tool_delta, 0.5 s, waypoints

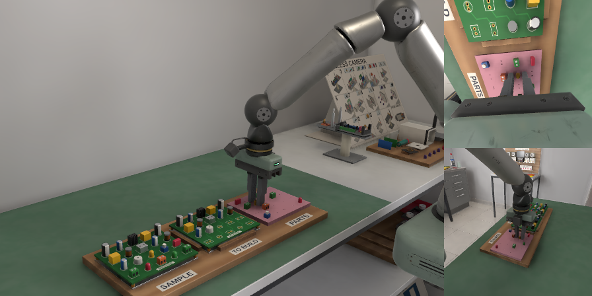R 99 502 1101, 0 100 0, -70 0 72, 17. Camera 1397, 1 32 95, 100 -3 0

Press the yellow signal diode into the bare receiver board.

R500500498500500500483
